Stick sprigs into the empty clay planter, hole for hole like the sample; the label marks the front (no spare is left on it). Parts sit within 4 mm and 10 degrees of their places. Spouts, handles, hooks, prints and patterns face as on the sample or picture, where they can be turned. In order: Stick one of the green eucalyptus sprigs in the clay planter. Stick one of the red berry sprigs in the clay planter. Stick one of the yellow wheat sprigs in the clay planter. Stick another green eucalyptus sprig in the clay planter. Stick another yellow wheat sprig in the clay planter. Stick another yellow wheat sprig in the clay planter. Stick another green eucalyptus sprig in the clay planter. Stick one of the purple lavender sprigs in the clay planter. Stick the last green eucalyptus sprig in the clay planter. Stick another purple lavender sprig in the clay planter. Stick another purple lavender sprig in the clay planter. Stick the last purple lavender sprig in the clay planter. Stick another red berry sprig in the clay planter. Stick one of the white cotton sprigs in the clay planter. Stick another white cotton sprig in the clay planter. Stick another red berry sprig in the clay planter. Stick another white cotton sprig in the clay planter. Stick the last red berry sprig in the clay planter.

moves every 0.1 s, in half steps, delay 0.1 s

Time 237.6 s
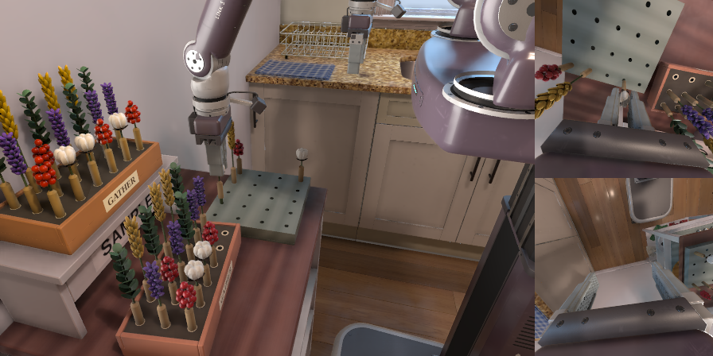C533 R557572491500600499467500405094e578451470 L472600412500600500486500401019e510488391

L524464432
L526478410
L522486402
L513492398
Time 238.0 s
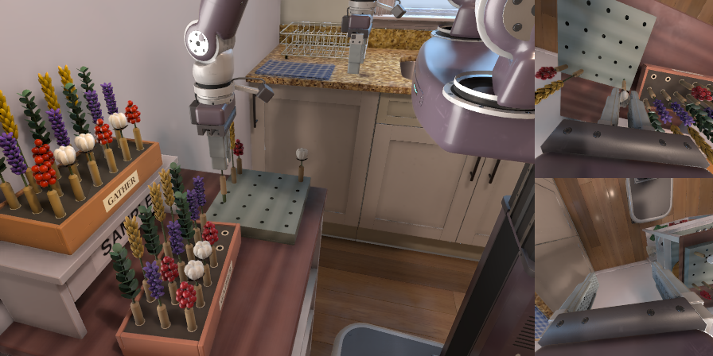C533 R557572491500600499467499405094e578451470 L476592400499600500486500401019e513478383

L505494400
L497496411
L492500427
L492504447
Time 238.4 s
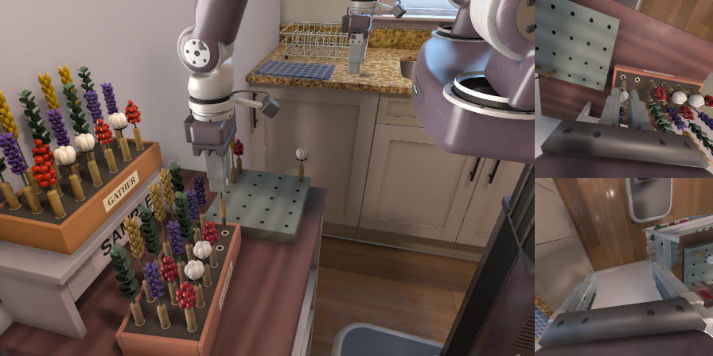C533 R557572490500600499467500405094e578451470 L477591379500600501486501401019e512474371

L496508468
L499510485
L500510496
L502506499
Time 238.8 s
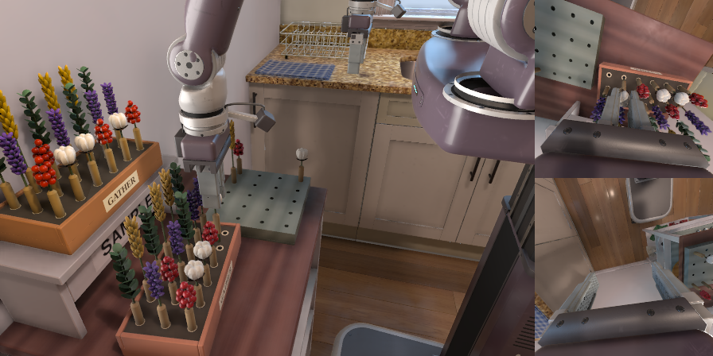C533 R557572490500600500467500405094e578451470 L475593372500600500486500401019e510475366

hold
hold
L502500499
hold
hold
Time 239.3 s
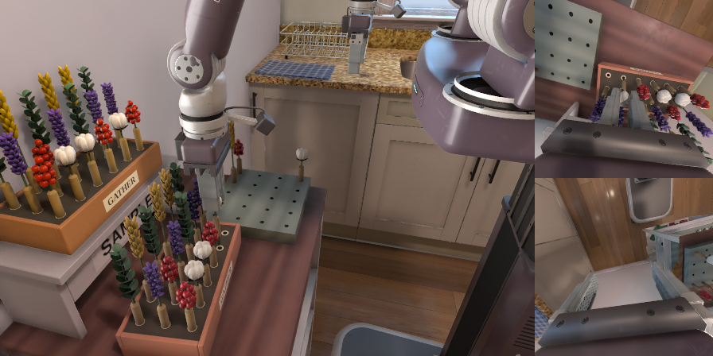C533 R557572490500600500467500405094e578451470 L475594372500600500486500401019e510476366

hold
L503500501
L505502502
L504510500
L502516499
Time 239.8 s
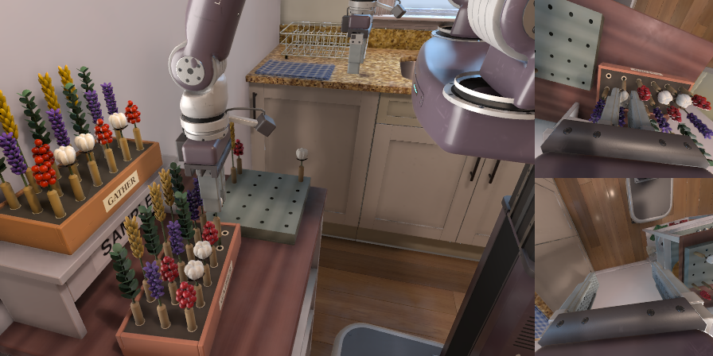C533 R557572490500600500467500405094e578451470 L475594372500600500486500401019e510476366

L500522500
L502524499
L504522498
L502516499
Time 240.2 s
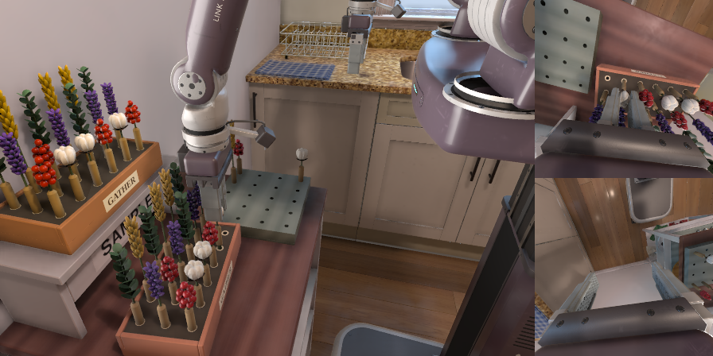C533 R557572490500600500467500405094e578451470 L475600372500600500486500401019e508480367

L502508499
L502504499
hold
hold
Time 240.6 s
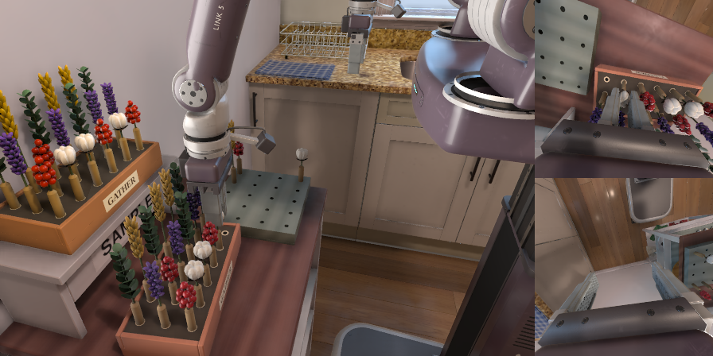C533 R557572490500600500467500405094e578451470 L475602372500600500486500401019e507482367

hold
L502498499
hold
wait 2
L502498499500500500511
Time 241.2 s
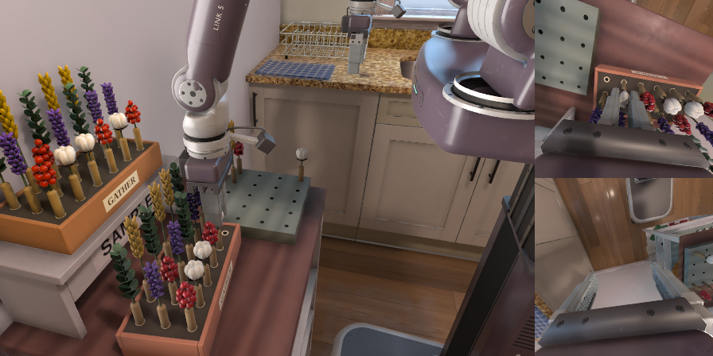C533 R557572490500600499467500405094e578451470 L475602372500600500486500401019e507482367

hold
hold
hold
hold
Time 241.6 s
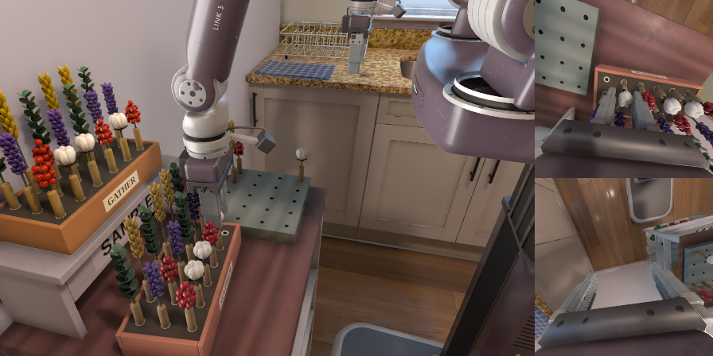C533 R557572490500600500467500405094e578451470 L475602372500600500486500401030e507482367

hold
hold
hold
L503480501500502500500
L504458507500504500504
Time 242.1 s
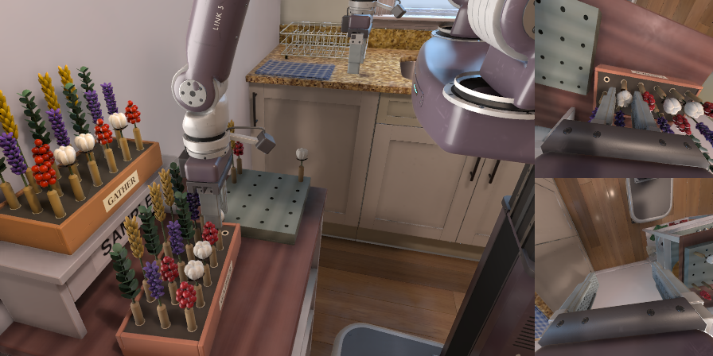C533 R557572490500600500467500405094e578451470 L475601372500600500486500401030e507482367

L509440525500512500500
L515438544500522500500
L516452562500530500500
L516472571502534499500
